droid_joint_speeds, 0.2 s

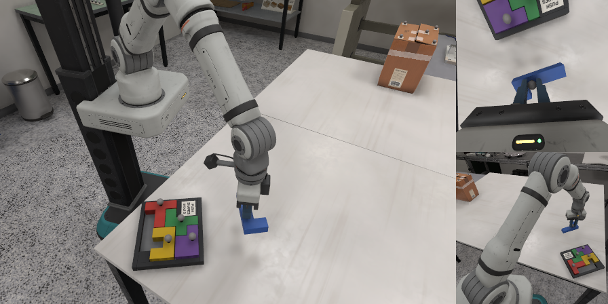R joints 38 45 88 0 47 133, 539 -368 117, 0 0 -100, -15 99 0, 18. Torso joints 481. Base. Camera 611 -803 686, -20 73 -66, 96 27 1

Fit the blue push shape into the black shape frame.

[0.39, -0.28, 0.54, 0.00, -0.25, -0.36, 0.91, 0.000, 0.000, 0.000, 0.00]
